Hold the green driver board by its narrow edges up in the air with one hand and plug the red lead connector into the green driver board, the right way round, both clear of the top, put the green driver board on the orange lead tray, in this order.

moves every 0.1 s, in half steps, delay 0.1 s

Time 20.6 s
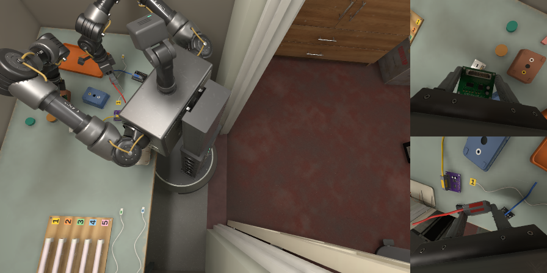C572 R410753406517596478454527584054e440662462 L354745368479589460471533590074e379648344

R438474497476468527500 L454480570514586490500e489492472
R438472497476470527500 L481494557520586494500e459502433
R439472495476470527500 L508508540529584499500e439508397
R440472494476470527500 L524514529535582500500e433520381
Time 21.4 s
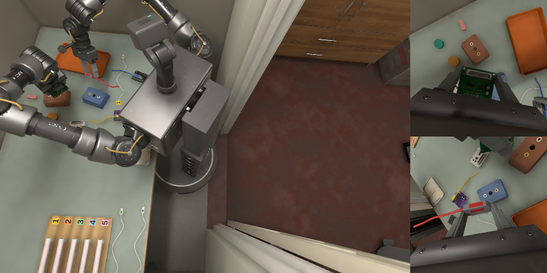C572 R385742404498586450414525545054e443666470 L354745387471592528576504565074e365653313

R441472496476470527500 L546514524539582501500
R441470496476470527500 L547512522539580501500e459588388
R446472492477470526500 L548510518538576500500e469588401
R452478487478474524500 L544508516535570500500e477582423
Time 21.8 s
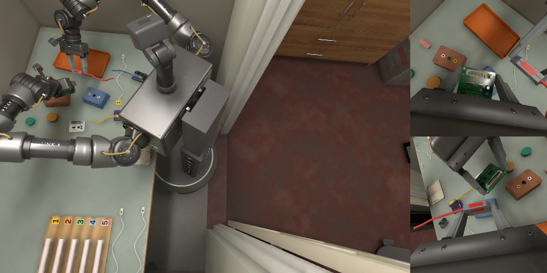C572 R374737404496577436404514523054e441670470 L362747391493580559598494519074e358668293

R460488473484480518500 L536508510528556501500e485562444
R469496462487486513500 L526506507521540501500e491544469
R480506452493492507500 L516504505512522500500e495526485
R489514453
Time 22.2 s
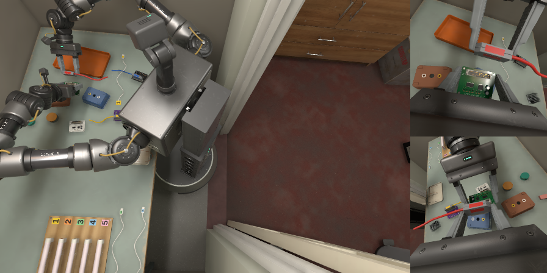C572 R368736397496570429401506512054e436675466 L368748393511571569599495489074e356677286

R497518463
R500514477
R502510489
R499506497
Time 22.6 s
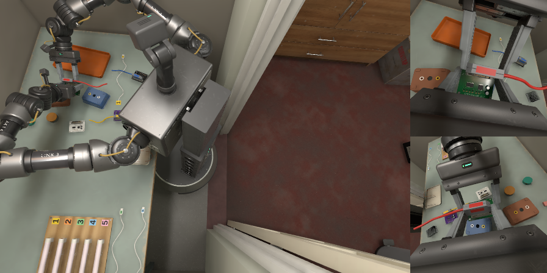C572 R367738392496570429401506512054e434676464 L368748393512571570599495488074e356677285

R500504500
hold
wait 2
R499500497502498504500
R498502496503496507500
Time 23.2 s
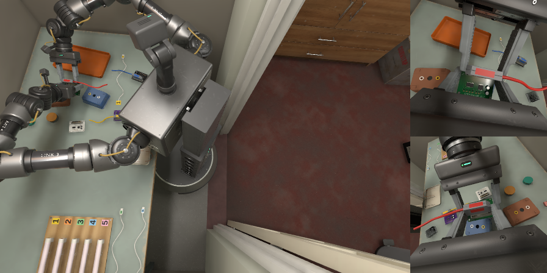C572 R367739392496570429401506512054e434677464 L368748393512571570599495489074e355677285

R498504496
R500506500
R501506503502500501500
R501508503
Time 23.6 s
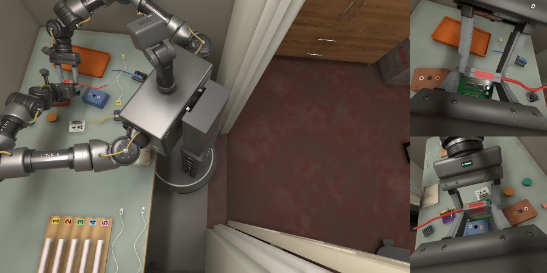C572 R367740391495571430401503510054e434677464 L368748393512571570599495489074e355677286

R501510503
R503514502
R502516504
R503516507
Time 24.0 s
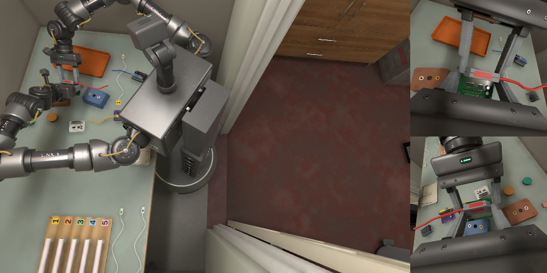C572 R367742392494571430401502510054e434678464 L368748393512571569599495489074e355677286

R501514506
hold
R502510504
hold
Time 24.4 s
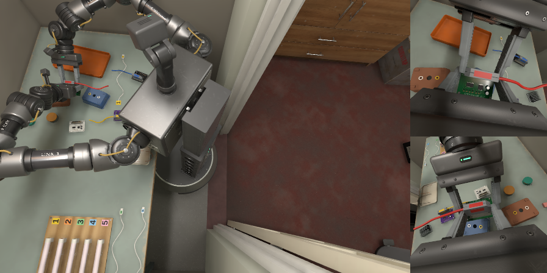C572 R367742392494571429401502510054e434678464 L368749393512571569599495489074e355677286

hold
R502514504
R502520501
R503524502504498505500
R503524502504496512500
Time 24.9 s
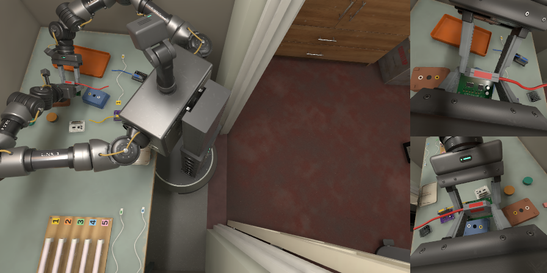C572 R367743392494570429401502510054e434679464 L368749393512572569599494489074e355678286

R505522503504498512500 L502484501503502499500
R504520505505500503500
R502518504504504486500
R499520502503508472500
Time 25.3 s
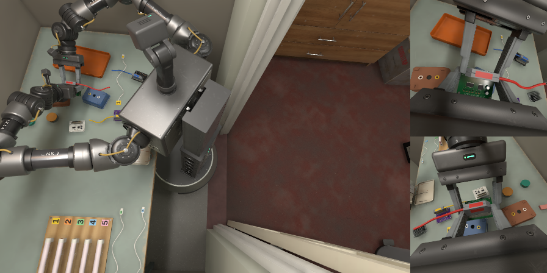C572 R367744392491570429400496509054e435679466 L368750393512572568599495488074e355677287

R499520502502508473500 L499484497
R499518502503504488500
R503518502505498510500
R507518504509494524500
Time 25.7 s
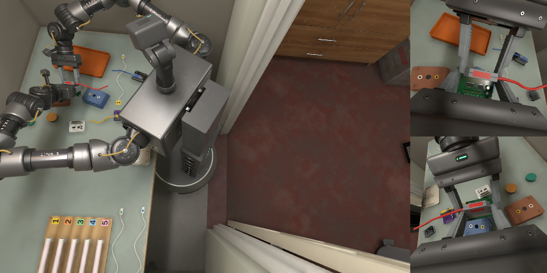C572 R367744392497570428401508511054e432680463 L368750393513572568599494488074e355677287

R507518504507494523500
R503518502506498509500
R499520502505504489500
R497520501502508473500
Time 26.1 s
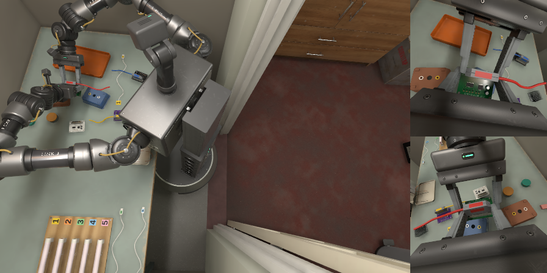C572 R367744392493570429400499509054e434679466 L368749393512572569599495488074e355677287

R499520502502508473500
R501520503503504488500
R505520503507498511500
R506518501509494524500
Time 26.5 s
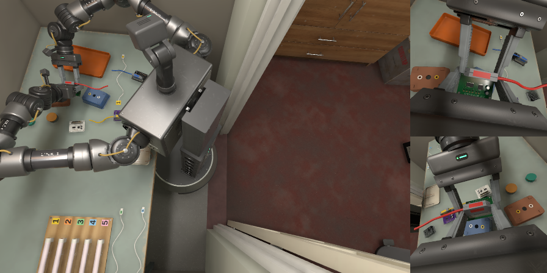C572 R367744392497570428401506511054e433680464 L368750393512572568599494488074e355677287

R506518501507494523500
R504518500505498510500 L501486498
R500520500505502491500
R497522501503506476500
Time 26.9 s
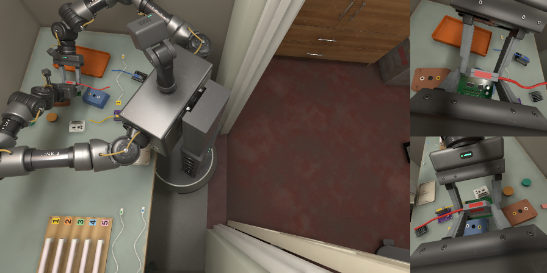C572 R367744392493570429400499509054e434680466 L368749393511572569599496488074e355677287

R497522501503508476500
R502520501506506487500
R506518501507500507500
R506518501508494521500
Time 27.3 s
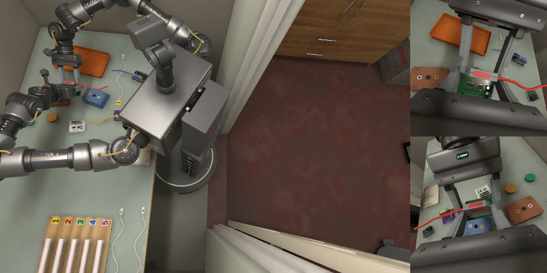C572 R367744392497570429401507512054e433681464 L368749393513571569599493488074e355678286

R506518501507492523500
R503520499507496511500
R500522500505502491500
R498522499503508476500
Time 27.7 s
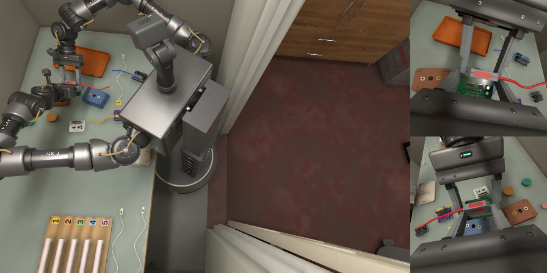C572 R367744392493570429400500509054e434680466 L368749393511572569599496488074e355677287

R500520500503508476500
R502520501504506486500
R504520500507498507500
R506520501508494521500
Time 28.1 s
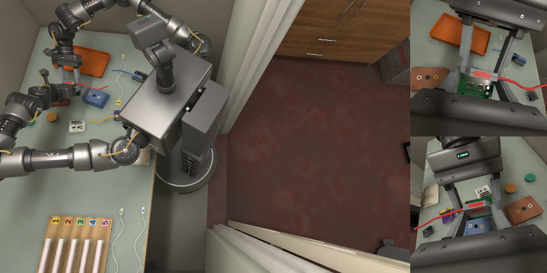C572 R367744392496570428401506511054e433680464 L368749393513571569599493488074e355678286

R506520501508494521500
R504520500
R500520500506500499500
R500520500505502491500
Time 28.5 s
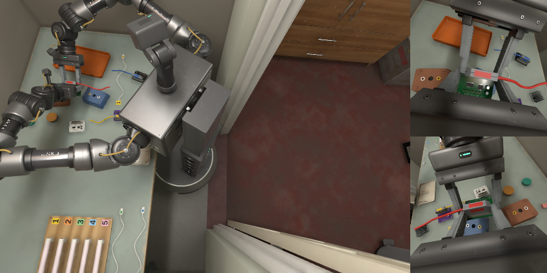C572 R367744393493570429400499509054e434680466 L368749393510572569599498488074e355677287

R500520500505502491500
hold
hold
hold
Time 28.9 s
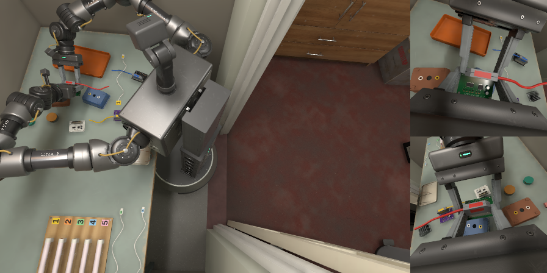C572 R367744392495570429400502509054e433680465 L368749393512572569599494488074e355678287

R503520499506500506500
R503520499507498511500
hold
R503518499506500506500
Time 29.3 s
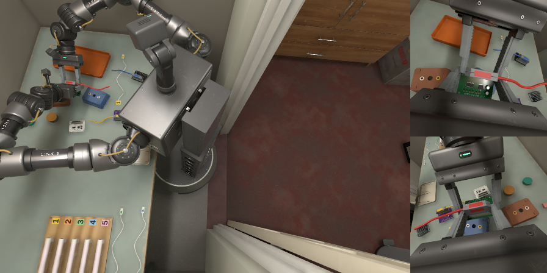C572 R367744392493570429400499509054e434680466 L368749393510572569599497488074e355677287

R502520501504502493500
R500520500504506482500
R500520500504506482500
R500520500
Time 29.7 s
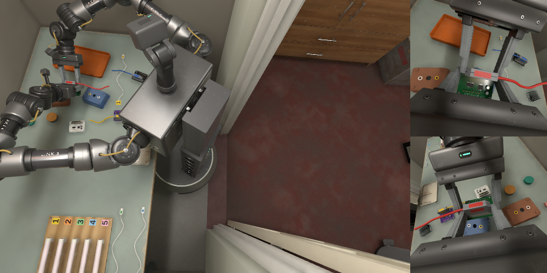C572 R367744392496570429401505510054e433680464 L368749393514571569599492487074e355678286

R503520499506502501500
R504520500506498513500
R504520500506498513500
hold
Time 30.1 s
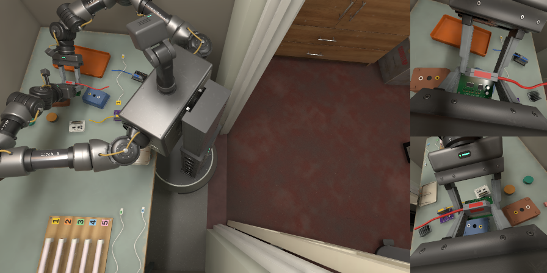C572 R367744392494570429400501510054e434680466 L368749393511572569599497488074e355677287

R500520500505502496500
R500522500506504487500
R500522500504504486500
R502522501505504491500
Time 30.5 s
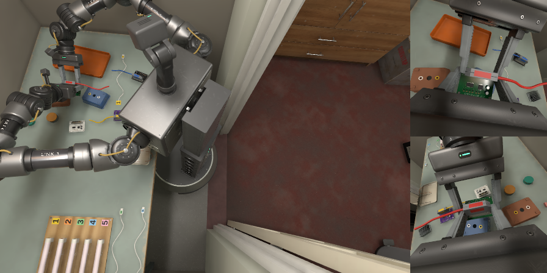C572 R367744392495570429401504510054e433680465 L368749393513572569599494488074e355677287

R503520502506502501500
R504520500508500510500
R504520500506498509500
R503520499
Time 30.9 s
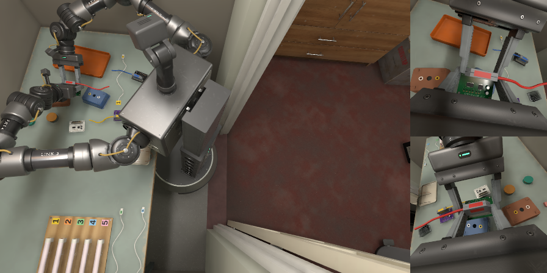C572 R367744393494570429401501510054e434680465 L368749393511572569599496488074e355677287

R500520500505502496500
R500520500505504489500
R500520500505504489500
hold
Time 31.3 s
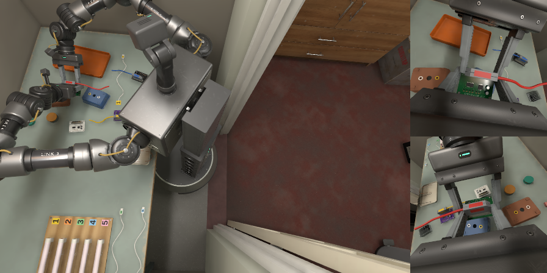C572 R367744392496570429401504510054e433680465 L368749393513572569599493488074e355678286

R503520499506502501500
R504520500506500506500
R504520500506500506500
hold
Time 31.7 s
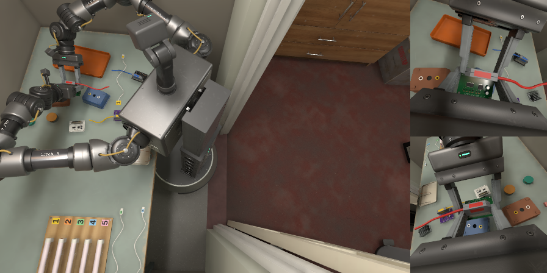C572 R367744392494570429401502510054e434680465 L368749393512572569599495488074e355677287

hold
R500520500505502496500
hold
hold
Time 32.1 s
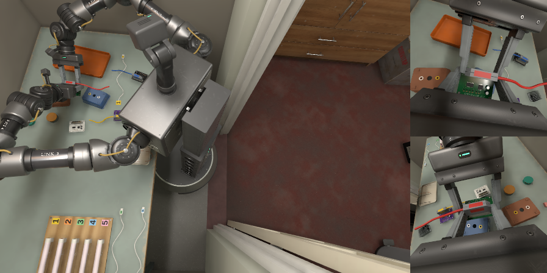C572 R367744392495570429401503510054e433680465 L368749393512572569599495488074e355677287

hold
R503512499506500499500
R503502499504500500500
R501496498503498499500
R502494497
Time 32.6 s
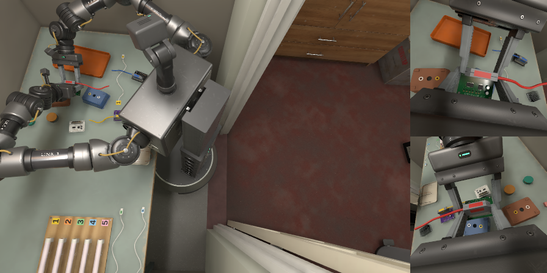C572 R367743393495570429401503510054e434679465 L368748393512571569599495488074e355677286

hold
R501500498 L501500498500500500510
L501502498500500500509
hold
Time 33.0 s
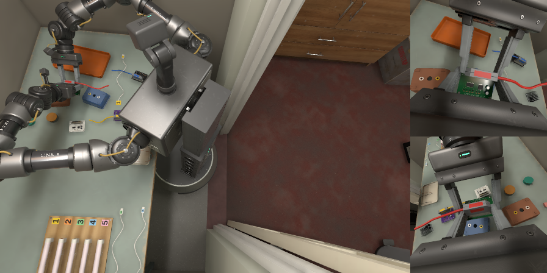C572 R367743392496571429400503509054e433679464 L368747393512571570599495488084e356677286

hold
hold
L500504496498500503500
L499506494497498505500
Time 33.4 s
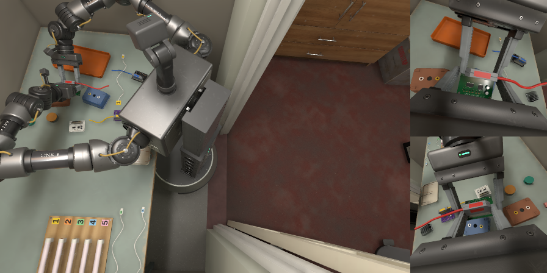C572 R367743392496571430400503509054e433679464 L368748393512571570599495488083e356677285

L500504496499500506500
hold
hold
hold
